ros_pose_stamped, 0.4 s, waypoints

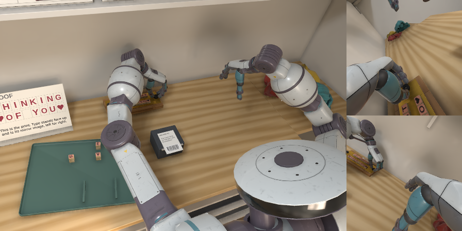R 720 -284 245, 0 0 -100, 100 0 0, 119, tips 21 -14 152, 30 130 154, 6 130 155. L 955 -24 49, 0 -2 -100, 4 100 -2, 17, tips 22 -40 153, 34 -77 154, 9 -77 154. Base. Camera -13 418 1018, 60 -35 -72, -39 -91 12
right_pose: {position: {x: 0.7203, y: -0.2842, z: 0.2445}, orientation: {x: -0.707, y: -0.707, z: 0.000, w: 0.000}}
right_gripper: {position: 0.1190}
right_thumb: {thumb_x: 0.0213, thumb_y: -0.0136, thumb_z: 0.1519}
right_index: {index_x: 0.0300, index_y: 0.1296, index_z: 0.1536}
right_middle: {middle_x: 0.0057, middle_y: 0.1303, middle_z: 0.1545}
left_pose: {position: {x: 0.9554, y: -0.0240, z: 0.0490}, orientation: {x: 0.022, y: 1.000, z: -0.009, w: 0.001}}
left_gripper: {position: 0.0168}
left_thumb: {thumb_x: 0.0215, thumb_y: -0.0400, thumb_z: 0.1528}
left_index: {index_x: 0.0339, index_y: -0.0775, index_z: 0.1540}
left_middle: {middle_x: 0.0092, middle_y: -0.0769, middle_z: 0.1538}
base: {forward: 0.0000, left: 0.0000, turn_left: 0.000}

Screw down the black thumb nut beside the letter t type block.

right_pose: {position: {x: 0.7199, y: -0.2822, z: 0.2455}, orientation: {x: -0.707, y: -0.707, z: 0.000, w: 0.000}}
right_index: {index_x: 0.0300, index_y: 0.1295, index_z: 0.1536}
right_middle: {middle_x: 0.0057, middle_y: 0.1302, middle_z: 0.1545}
left_pose: {position: {x: 0.9533, y: -0.0228, z: 0.0482}, orientation: {x: -0.254, y: 0.967, z: -0.007, w: 0.002}}
left_gripper: {position: 0.0252}
left_thumb: {thumb_x: 0.0213, thumb_y: -0.0360, thumb_z: 0.1528}
left_index: {index_x: 0.0341, index_y: -0.0829, index_z: 0.1546}
left_middle: {middle_x: 0.0092, middle_y: -0.0807, middle_z: 0.1538}
base: {forward: -0.0001, left: 0.0000, turn_left: 0.000}
